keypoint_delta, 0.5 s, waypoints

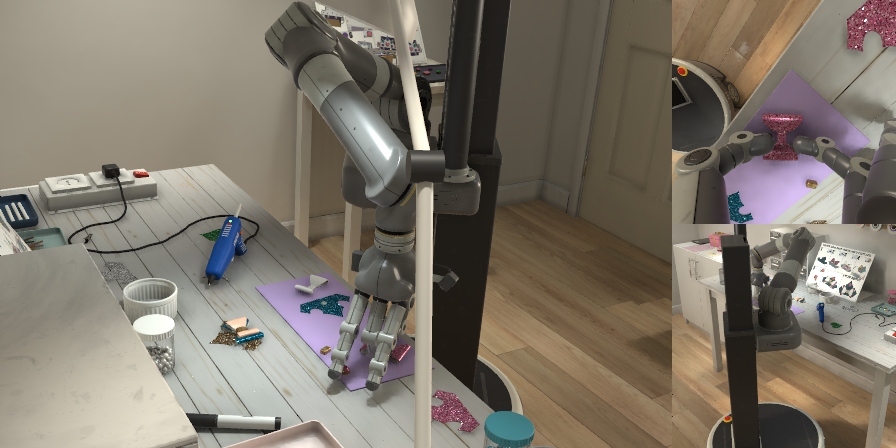R 107 715 1179, -1 100 -2, -43 -2 -90, 22, tips 0 -24 158, 30 125 157, 0 21 160, -30 125 157. Base. Camera 1478, 2 39 92, 100 -4 0

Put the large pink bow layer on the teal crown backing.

R499507500497500494504501507t500505500i500500500m500496500r500500500
